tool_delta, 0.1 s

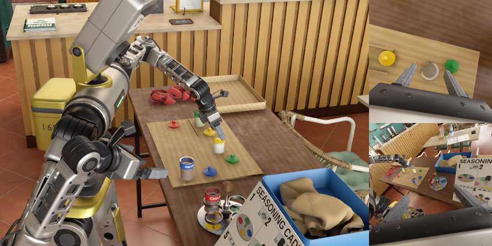R -84 579 930, 55 48 68, 73 11 -67, 110. L 150 853 1592, 40 91 11, 26 0 -97, 69. Base. Camera 949, 1 46 89, 100 -2 0

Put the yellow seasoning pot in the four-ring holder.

L493500514500500500500 B500500500
